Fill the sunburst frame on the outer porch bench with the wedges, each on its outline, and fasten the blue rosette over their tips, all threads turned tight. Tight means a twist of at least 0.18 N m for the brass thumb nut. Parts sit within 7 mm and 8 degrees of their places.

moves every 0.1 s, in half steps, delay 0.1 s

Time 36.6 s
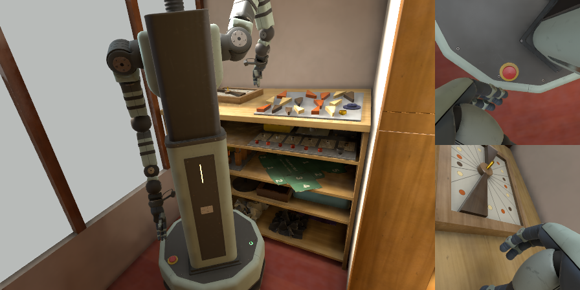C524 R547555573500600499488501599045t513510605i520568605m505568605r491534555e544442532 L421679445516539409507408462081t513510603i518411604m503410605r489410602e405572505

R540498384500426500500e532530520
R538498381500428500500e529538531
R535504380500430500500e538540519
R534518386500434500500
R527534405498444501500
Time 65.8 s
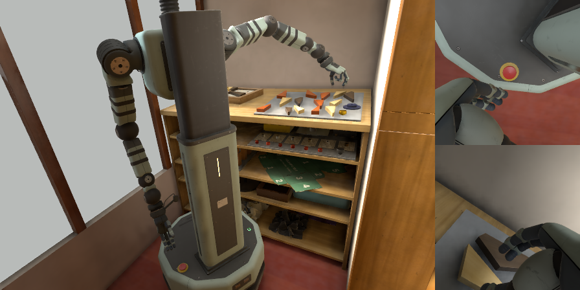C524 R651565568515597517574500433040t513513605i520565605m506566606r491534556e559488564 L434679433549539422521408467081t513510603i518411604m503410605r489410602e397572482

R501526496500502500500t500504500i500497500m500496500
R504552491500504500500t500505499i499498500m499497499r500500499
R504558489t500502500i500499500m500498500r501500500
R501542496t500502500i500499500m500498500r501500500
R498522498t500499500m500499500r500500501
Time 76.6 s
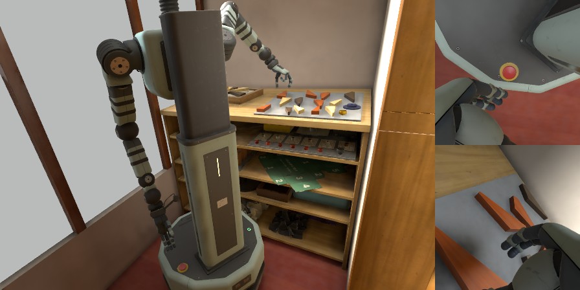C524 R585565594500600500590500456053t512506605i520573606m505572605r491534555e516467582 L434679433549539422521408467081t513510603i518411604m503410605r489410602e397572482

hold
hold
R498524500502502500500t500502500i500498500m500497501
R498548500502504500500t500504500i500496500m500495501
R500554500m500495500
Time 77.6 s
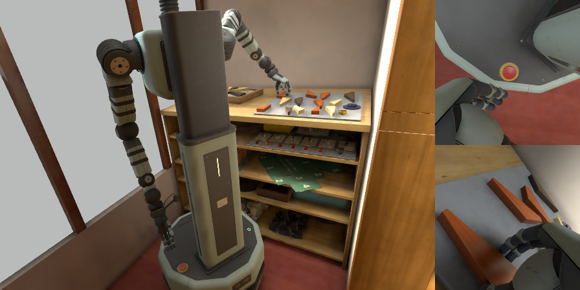C524 R585576594500600500589500454039t512512605i520565606m505563606r491534555e520475585 L434679433549539422521408467081t513510603i518411604m503410605r489410602e397572482

Rt500499500i500494500m500499500
Ri500494500m500500499
Ri500494500
Ri500494500
Rt500505499i500498499m500498499
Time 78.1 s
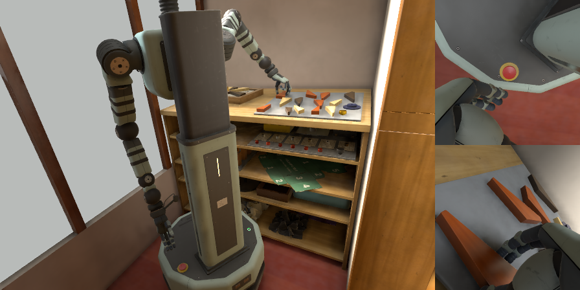C524 R585576594500600500589500454037t512510605i520558606m505562605r491534555e520475585 L434679433549539422521408467081t513510603i518411604m503410605r489410602e397573482

R500494498t501511499i500497499m500495499r500500498
R500472498t501514498i499496498m500494499
R496444499500498500500m500495499r500500497
R481420506500484500500i499493499m500494499
R464410517500466500500i499493499r500500498e439436474
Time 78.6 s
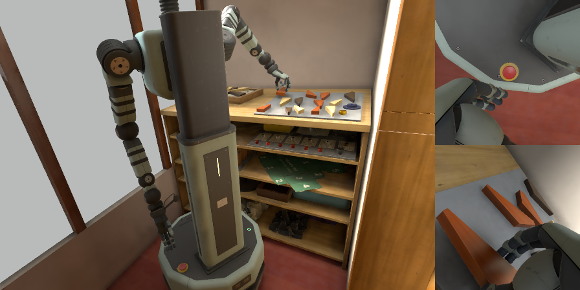C524 R584569594500600500590500456034t512512604i520558605m505561605r491534553e518471584 L435679433549539422521408467081t513510603i518411604m503410605r489410602e397572482

R448426526500448500500t501512498i499492498r500500498
R437452532500438500500r500500498
R433476534498432500500m500494498r500500498
R431488537498432500500i499494498r500501498
R431494535500432500500
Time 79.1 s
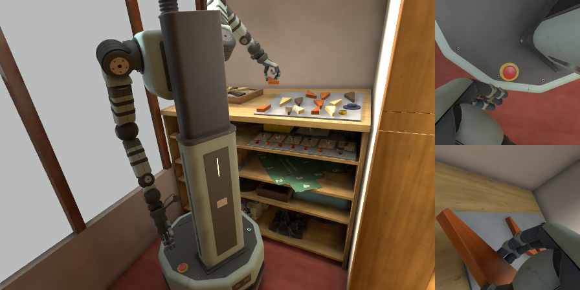C524 R569555602500600500600500506034t512512604i520557605m505560605r491534550e502457577 L434679433549539422521408467081t513510603i518411604m503410605r489410602e397573482

R431496535500432500500
R431498533500432500500r500501498
R433500534500432500500
R433502534500432502500
R433504534498432502500
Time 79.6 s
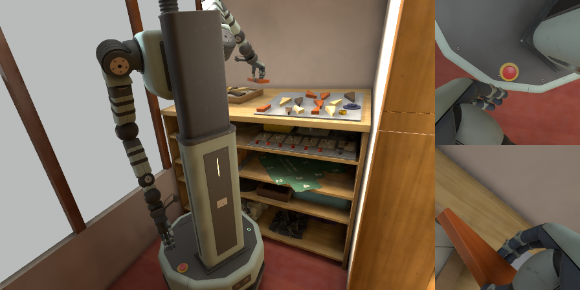C524 R551555612501600500577499563034t513512604i520557605m505560605r491536547e496452573 L434679433549539422521408467081t513510603i518411604m503410605r489410602e397573482

R433512534498432500500
R437522532500434500500
R453536523500452500500
R474542511500474500500
R490530502500488500500
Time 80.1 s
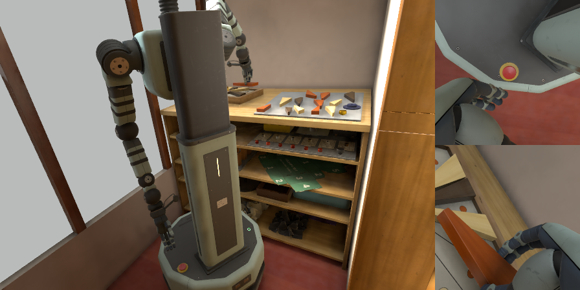C524 R536561620500600500535500594034t513512604i520557605m505560605r491536547e501453573 L434679433549539422521408467081t513510603i518411604m503410605r489410602e397573482

hold
hold
hold
hold
R499504504499498496500
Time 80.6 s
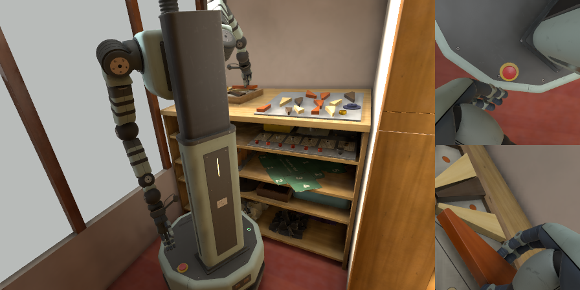C524 R536564620500600500532500595034t513512604i520557605m505560605r491536547e503456576 L434679433549539422521408467081t513510603i518411604m503410605r489410602e397573482

R497510509499498492500
R495514507496498491500
R492514501497498492500
R492508499
R490502502500500498500
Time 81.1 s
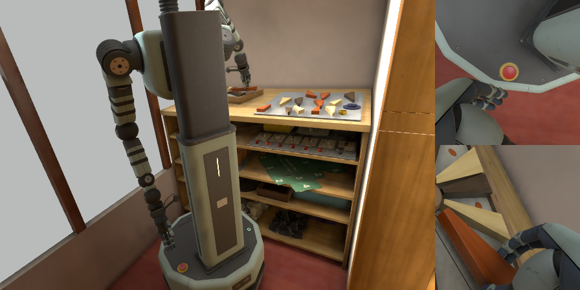C524 R535567622506600498530500595034t513512604i520557605m505560605r491536547e499459578 L434679433549539422521408467081t513510603i518411604m503410605r489410602e397573482

R492500501
R494502499
R498506498502500502500
R500508498503500506500
R501510496503500508500
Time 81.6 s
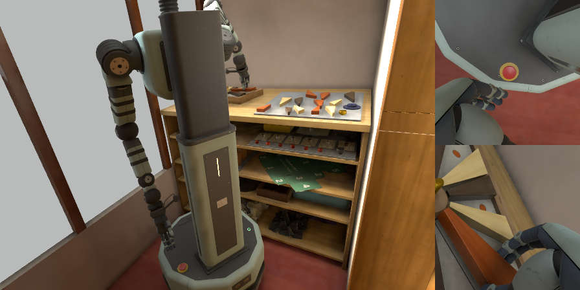C524 R533568622506600498530500595034t512512604i520557605m505560605r491536547e497460579 L434679433549539422521408467081t513510603i518411604m503410605r489410602e397573482

R501510496503500508500
R501506496
hold
R500498498
hold
Rt500510499i500496499m500495498
Rt500503500i500499500m500498500
